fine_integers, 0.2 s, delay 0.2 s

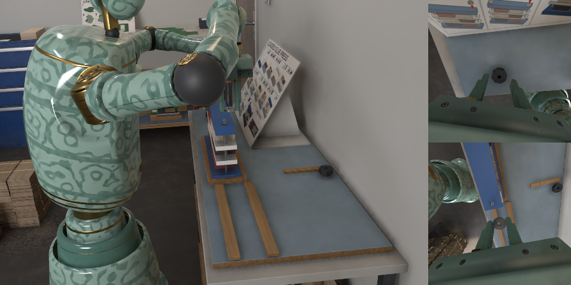R 413 -190 235, 0 -1 -100, 100 -2 0, 27. L 410 341 66, 0 0 -100, -34 -94 0, 47. Base. Camera 279 -1198 572, 8 92 -39, 99 -11 -5
41318,-18954,23471,22351,21991,-35,2654,41033,34119,6626,-30944,5397,-64,4702,0,0,0

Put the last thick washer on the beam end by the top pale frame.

40186,-15421,24580,22389,22043,-19,2262,41052,34107,6632,-30952,5397,-71,4702,-8,-13,-2
